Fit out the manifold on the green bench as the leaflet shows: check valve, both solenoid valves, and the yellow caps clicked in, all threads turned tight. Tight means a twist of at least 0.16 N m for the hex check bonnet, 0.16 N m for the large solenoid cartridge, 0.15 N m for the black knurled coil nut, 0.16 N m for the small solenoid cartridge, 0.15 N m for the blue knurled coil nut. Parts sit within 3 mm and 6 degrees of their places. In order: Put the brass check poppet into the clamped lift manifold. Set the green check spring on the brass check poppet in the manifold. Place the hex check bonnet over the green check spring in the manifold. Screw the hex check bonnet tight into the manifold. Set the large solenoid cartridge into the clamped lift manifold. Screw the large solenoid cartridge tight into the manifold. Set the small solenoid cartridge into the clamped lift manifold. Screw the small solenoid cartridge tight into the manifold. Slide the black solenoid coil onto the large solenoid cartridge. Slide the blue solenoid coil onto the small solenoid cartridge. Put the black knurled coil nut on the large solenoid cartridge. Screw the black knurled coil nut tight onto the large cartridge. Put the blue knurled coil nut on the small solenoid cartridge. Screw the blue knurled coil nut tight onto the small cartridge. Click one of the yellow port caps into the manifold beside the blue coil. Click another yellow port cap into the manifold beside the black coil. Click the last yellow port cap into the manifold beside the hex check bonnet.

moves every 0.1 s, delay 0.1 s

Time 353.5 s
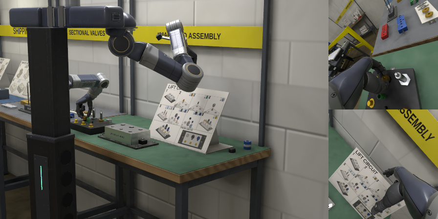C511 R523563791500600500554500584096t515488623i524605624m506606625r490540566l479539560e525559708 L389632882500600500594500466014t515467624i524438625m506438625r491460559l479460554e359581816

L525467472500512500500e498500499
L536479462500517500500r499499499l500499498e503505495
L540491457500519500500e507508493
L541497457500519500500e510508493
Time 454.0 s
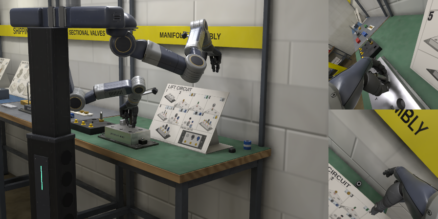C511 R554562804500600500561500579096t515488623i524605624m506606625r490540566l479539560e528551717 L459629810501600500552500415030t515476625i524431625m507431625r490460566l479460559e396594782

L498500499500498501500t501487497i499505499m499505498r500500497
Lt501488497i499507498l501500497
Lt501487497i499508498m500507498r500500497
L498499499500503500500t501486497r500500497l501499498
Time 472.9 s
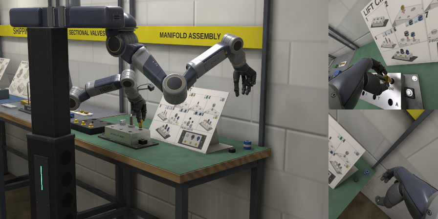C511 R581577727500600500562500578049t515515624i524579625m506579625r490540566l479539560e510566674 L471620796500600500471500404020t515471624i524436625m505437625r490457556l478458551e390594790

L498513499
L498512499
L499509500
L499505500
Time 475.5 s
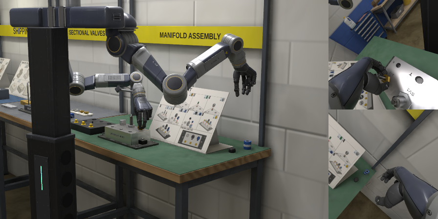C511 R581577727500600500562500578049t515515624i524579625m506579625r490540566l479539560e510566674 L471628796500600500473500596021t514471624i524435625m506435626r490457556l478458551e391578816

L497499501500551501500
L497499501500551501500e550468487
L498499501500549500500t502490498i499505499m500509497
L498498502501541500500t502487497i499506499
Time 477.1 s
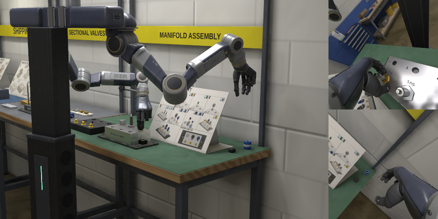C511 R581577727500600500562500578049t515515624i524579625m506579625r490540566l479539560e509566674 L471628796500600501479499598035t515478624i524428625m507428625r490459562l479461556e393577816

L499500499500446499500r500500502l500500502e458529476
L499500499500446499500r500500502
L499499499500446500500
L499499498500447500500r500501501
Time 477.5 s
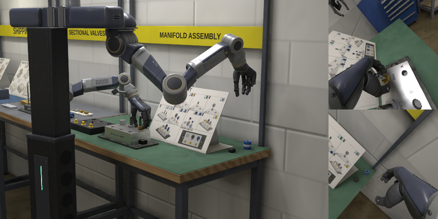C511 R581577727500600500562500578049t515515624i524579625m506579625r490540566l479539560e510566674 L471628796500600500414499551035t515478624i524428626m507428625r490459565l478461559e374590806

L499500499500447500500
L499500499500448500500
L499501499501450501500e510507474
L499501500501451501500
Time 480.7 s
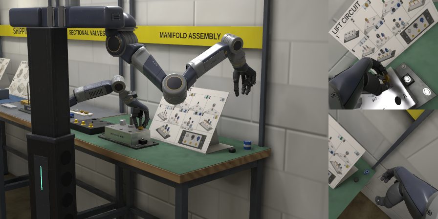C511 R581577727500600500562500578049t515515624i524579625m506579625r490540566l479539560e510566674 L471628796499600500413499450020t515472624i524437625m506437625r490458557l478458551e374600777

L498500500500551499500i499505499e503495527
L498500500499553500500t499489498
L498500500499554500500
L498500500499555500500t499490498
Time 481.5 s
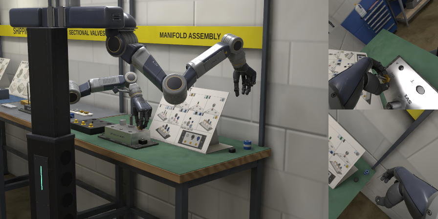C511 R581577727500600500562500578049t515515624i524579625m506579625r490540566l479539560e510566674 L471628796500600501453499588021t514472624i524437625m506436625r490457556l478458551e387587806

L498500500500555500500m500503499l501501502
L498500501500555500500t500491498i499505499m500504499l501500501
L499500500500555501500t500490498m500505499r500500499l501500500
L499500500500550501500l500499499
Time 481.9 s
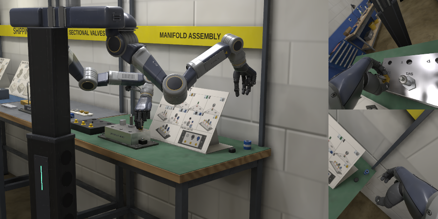C511 R581577727500600500562500578049t515515624i524579625m506579625r490540566l479539560e510566674 L471628796500600500533500594021t514472624i523437625m507436625r490458558l479459553e408572812

L499500500500540500500t501491498r500499498
L498500500500527500500t500495499i500503499m500502499r500499500
L498500501500511500500t500499500i500501500m500501500r500500501l500501501
L498500501501495500500t500501500i500499500m500499500
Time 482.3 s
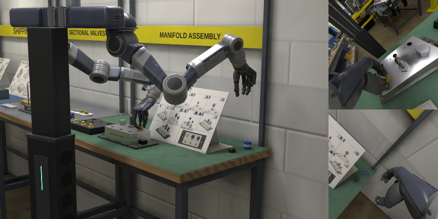C511 R581577727500600500562500578049t515515624i524579625m506579625r490540566l479539560e510566674 L471628796500600500581500559021t514472624i524437625m507436625r490457557l478458552e421563806

L498500500501482500500t500503500i500497500m500497500
L498500500500469500500t500504500i500496500m500496500e482509513
L498500500500457500500t501506500i500493500m500493500r500501501l501500501
L498499499500449500500t501504500m500495500r500502504l501501504
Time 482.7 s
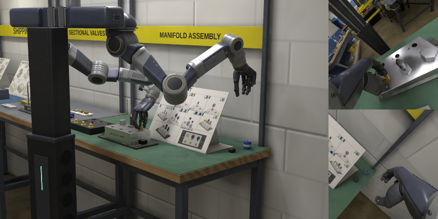C511 R581577727500600500562500578049t515515624i524579625m506579625r490540566l479539560e510566674 L471628796500600500564500577027t513475625i524434625m507433626r490458558l478459553e417566808

L498499498500446499500r500501505
L498499499500446499500t501500500l500500503
L498499499500446500500r500499503l500500502e451532492
L499499499500446500500r500500502l500500502
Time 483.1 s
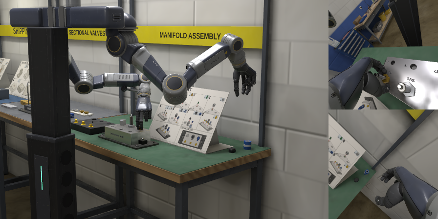C511 R581577727500600500562500578049t515515624i524579625m506579625r490540566l479539560e510566674 L471628796500600500491500600036t514479625i524428626m507428626r490459562l479460557e397579811

L499499499500446500500r500500502
L499499499500446500500
L499499499500446500500r500501501l500501501
L499500499500446500500r500501501
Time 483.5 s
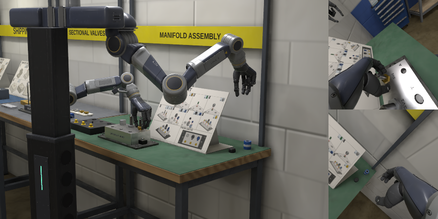C511 R581577727500600500562500578049t515515624i524579625m506579625r490540566l479539560e510566674 L471628796499600500421499561035t515478625i524428626m507428626r490459565l479460558e379592800

L499500499501446500500
L499500498501447500500
L499500499501448500500e501505472
L499501500501449500500e510502481
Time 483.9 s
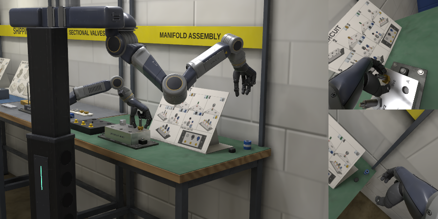C511 R581577727500600500562500578049t515515624i524579625m506579625r490540566l479539560e510566674 L471628796500600499401500484035t515478625i524428626m507428626r490460566l478461559e372599782

L498501499501450501500
L499501499501451501500
L500500500501449501500
L499500500501447501500
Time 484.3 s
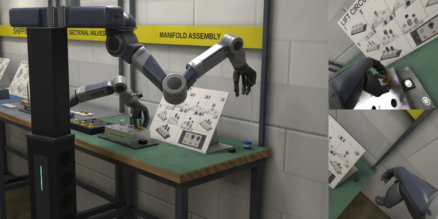C511 R581577727500600500562500578049t515515624i524579625m506579625r490540566l479539560e510566674 L471628796500600499439500421035t515478625i524428626m507428626r490460566l478461559e379599779

L499500500501446501500
L499499499500448501500t500494500i500505500m500506500
L499498498500455501500
L498498498500466501500t500499500i500506500m500506500
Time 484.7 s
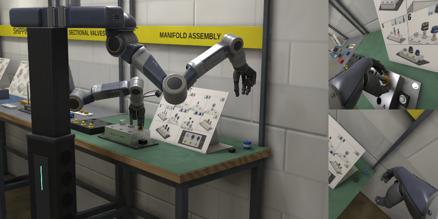C511 R581577727500600500562500578049t515515624i524579625m506579625r490540566l479539560e510566674 L471628797501600500514500401034t515478625i524429626m507429626r490460566l478461559e398593782

L498499498500482501500t501498500i500501500m500501500
Lt501494498i500502499m500502499r500500499
Lt501486497i499505499m499505498r500500497l501500497
Lt501483495i499508498m499508497
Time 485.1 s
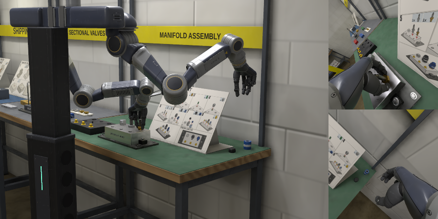C511 R581577727500600500562500578049t515515624i524579625m506579625r490540566l479539560e509566674 L471628796500600500545500411025t515474625i524434625m507434625r490460566l478461559e406590780

Lr500500497
L498499500500505500500t501485496r500500497l501499497
L498499501500516500500
L498499501500530500500r500500497
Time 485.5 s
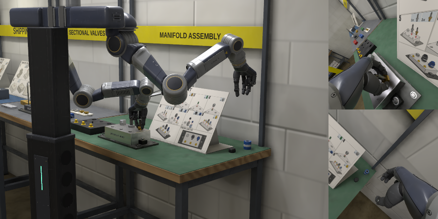C511 R581577727500600500562500578049t515515624i524579625m506579625r490540566l479539560e510566674 L471628796500600500542500409019t516471624i523437625m506436625r490460562l479461556e406590780

L498499501500543500500r500500497l500500498
L498499500500552500500
L498500500500555500500t499486496r499499498l500500498
L498499500500554500500
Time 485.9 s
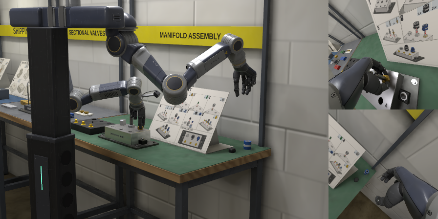C511 R581577727500600500562500578049t515515624i524579625m506579625r490540566l479539560e510566674 L471628796499600500484499401019t516471624i523437625m506437625r491460558l479460553e391596782

L498499500500552499500t499487496i499504499m500505498l500499499
L498499500500551499500r500499499l500499499
L499499501500551499500t498488497e481501503
L499499501500551499500r500499499l500499499e490498517
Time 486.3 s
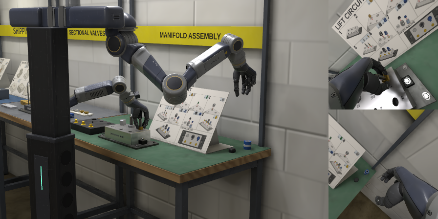C511 R581577727500600500562500578049t515515624i524579625m506579625r490540566l479539560e510566674 L471628796499600499419499442019t517471624i523437625m506436625r490459557l479459552e375600777

L498499501500551499500
L499499501500552499500
L499499501499553499500i500504499r500498499e513486544
L499499501499555499500t498489497m501504499
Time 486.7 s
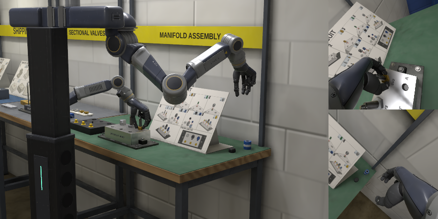C511 R581577727500600500562500578049t515515624i524579625m506579625r490540566l479539560e510566674 L471628796499600501401499515019t516471624i523437625m506436625r490458556l478458551e374598786

L499500501499556500500i500503499
L499499501499555500500
L499499501499555500500t498490497
L499500500499555499500t498491497
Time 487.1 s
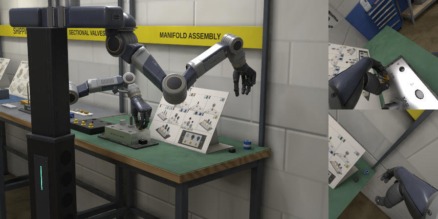C511 R581577727500600500562500578049t515515624i524579625m506579625r490540566l479539560e510566674 L470628796499600501444499583019t516471624i524437625m507435625r490457556l478458551e385588806

L499499500499555499500e551461516
L499499500500556500500t498490497
L499499500500556500500t499488497i499504499m499506498
L499499499500554500500t500487497i499505499m499507498
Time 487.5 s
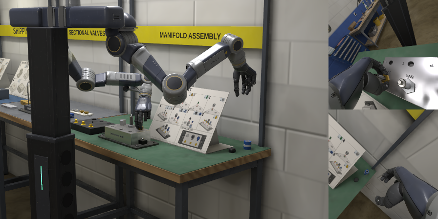C511 R581577727500600500562500578049t515515624i524579625m506579625r490540566l479539560e509566674 L471628796500600501523499597019t515470624i524437625m507435625r490457556l478458551e406572813

L499499499500545501500m500507497
L499499499500534501500t500489497m500506498
L499499499500518500500t500496499i500502500m500502500
L498499499500503500500t500501500i500499500m500499500
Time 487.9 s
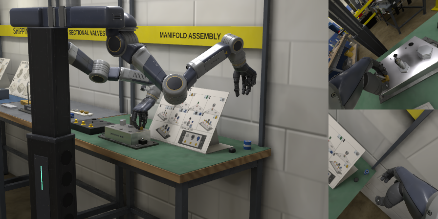C511 R581577727500600500562500578049t515515624i524579625m506579625r490540566l479539560e509566674 L471628796500600500579500562019t515470624i524437625m506435625r490457556l478458551e421563806

L498499499500489500500t499502500i500498500m500498500
L498499499500477500500t499503500i500496500m500496500
L498500499500463500500t499504500i500495500m500496500e476513516
L498500499500452499500t500505500i500494500m500495500r500501502l500501501
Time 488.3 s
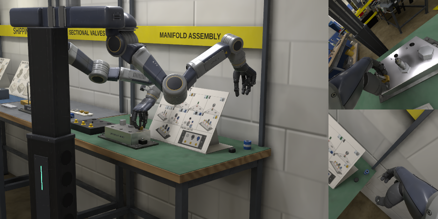C511 R581577727500600500562500578049t515515624i524579625m506579625r490540566l479539560e509566674 L471628796499600500570500571024t515473624i524434625m506433625r490457556l478458551e419564807

L498499500500447499500r500502506l501502505
L498499500500445500500r500502504l500501504
L498499499500446500500r500502506l500501503e450532497
L498499499500446500500t500501500r500501505l501502503
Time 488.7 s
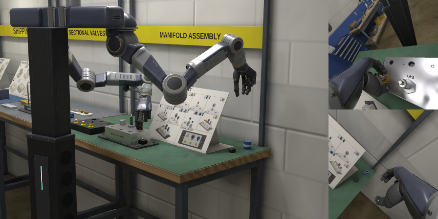C511 R581577727500600500562500578049t515515624i524579625m506579625r490540566l479539560e509566674 L471628796500600500501500600034t515477624i524429625m506428625r490458560l478460554e400576813

L499499499500446500500r500501505l501502503
L499500499500446499500r500500502
L499500499500446499500r500500501l500500501
L499499499500446500500l500499501
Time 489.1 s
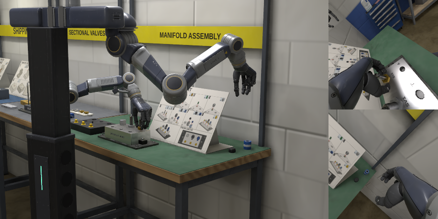C511 R581577727500600500562500578049t515515624i524579625m506579625r490540566l479539560e510566674 L471628796500600500427500569035t515478624i524428625m506428625r490460565l479462558e380590803

L499499499500447500500
L499500499501447500500l500499501
L499500499501447501500
L499500499501448501500l500500501e507504477
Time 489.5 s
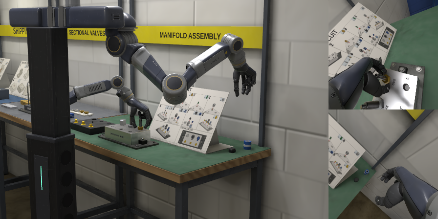C511 R581577727500600500562500578049t515515624i524579625m506579625r490540566l479539560e510566674 L471628796500600500400500495035t515478624i524428625m506428625r490460566l479461559e372599784

L499501499501450500500
L498502498501451501500e523498502
L499501500501449501500
L500500499500447501500
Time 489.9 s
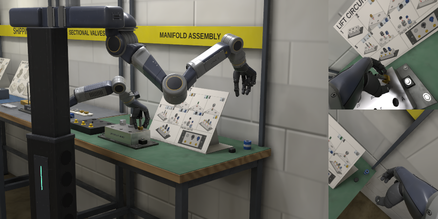C511 R581577727500600500562500578049t515515624i524579625m506579625r490540566l479539560e510566674 L471628796500600500432500427035t515478624i524428625m506428625r490460566l479461560e377599779

L500499500501446501500
L499499500501446501500m500501500
L499499499500452501500t500495500i500504500m500505500
L498499498500461501500
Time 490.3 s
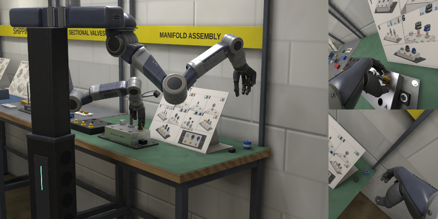C511 R581577727500600500562500578049t515515624i524579625m506579625r490540566l479539560e510566674 L471628797501600500506500400035t515478624i524428625m506428625r490460566l479461560e396594782

L498499498500474501500i500504500m500505500
L498499498t500496500i500505500m500504500
Lt500496500
L498499500500500500500i499501499m500502499
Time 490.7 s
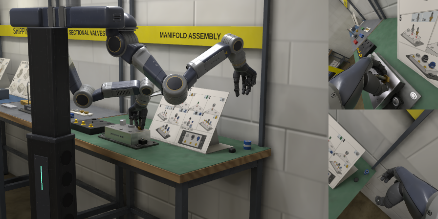C511 R581577727500600500562500578049t515515624i524579625m506579625r490540566l479539560e510566674 L471628796500600500544500410025t515473624i524433625m506434625r490460566l479461560e406590780

Lt501491498i499502499m500504498r500500498l500499498
Lt501485495i499505498m500507497r500500497l501500497
L499499499500508500500l501499497
L499499500500519500500t501485496i499507499m499508498r500500497l501499497
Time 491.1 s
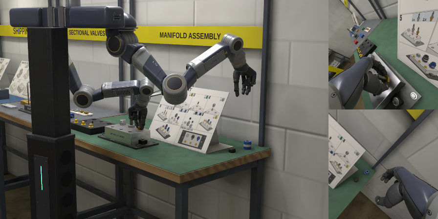C511 R581577727500600500562500578049t515515624i524579625m506579625r490540566l479539560e510566674 L471628796500600500544500410021t515472624i524435625m506435625r490460564l479461558e406590780

L498499500500532500500r500500497
L498499500500545500500l500500498
L498500500500553500500t499486496i499505498r500500497l500500498
L498500500500555500500t498488497i499504499m501505498l500500498
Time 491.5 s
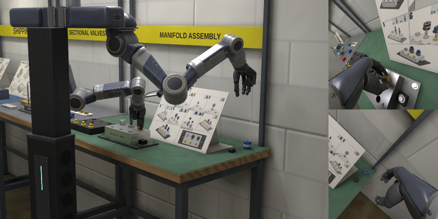C511 R581577727500600500562500578049t515515624i524579625m506579625r490540566l479539560e510566674 L471628796499600500500500400019t517471624i523437625m505437625r490460561l479460555e395594782

L498500500500553499500t498489497i500503499m501504498r500499497l500499498
L498500500500551499500t497490497i500502499l500499498
L498500500500551499500t497491497e473504494
L498499500500551499500t497492498m500504499r499499499l500499499e482500509
